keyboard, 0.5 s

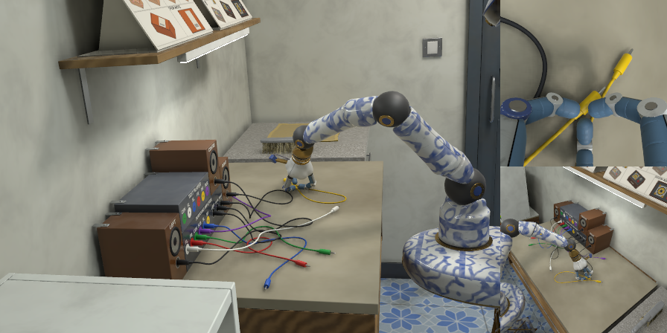R 100 680 1866, -12 84 53, 75 -28 60, 13, tips 0 -13 133, 12 7 132, -13 9 133. Base. Camera 687, -3 30 95, 100 8 0

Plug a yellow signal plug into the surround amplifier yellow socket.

> x6 thumb 0 -1 0 index 1 0 0 middle 4 -3 0
